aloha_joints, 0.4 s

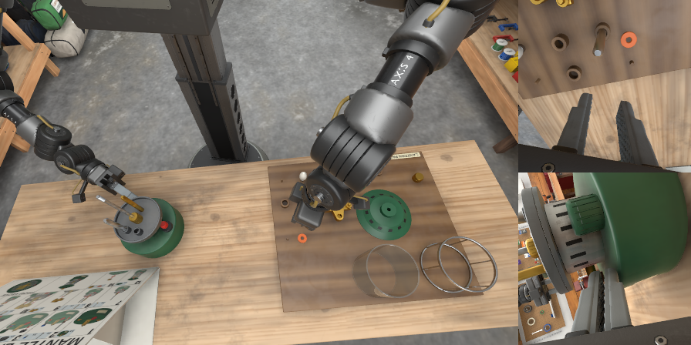R joints 39 35 -88 94 3 4 -46, 474 -19 85, 35 89 -30, -11 -28 -95, 3. L joints 97 61 -122 97 -59 11 23, 459 440 160, -5 -20 -98, 98 -22 0, 26. Torso joints 932. Base. Camera 651 413 735, -43 -13 -89, -17 98 -6
[1.692, 1.065, -2.137, 1.695, -1.029, 0.194, 0.399, 0.24, 0.679, 0.617, -1.544, 1.648, 0.058, 0.070, -0.802, 0.03, 0.932, 0.000, 0.000, 0.000]

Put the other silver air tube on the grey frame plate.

[1.654, 1.119, -2.146, 1.628, -1.000, 0.204, 0.352, 0.24, 0.679, 0.616, -1.545, 1.644, 0.054, 0.067, -0.800, 0.06, 0.931, 0.000, 0.000, 0.000]
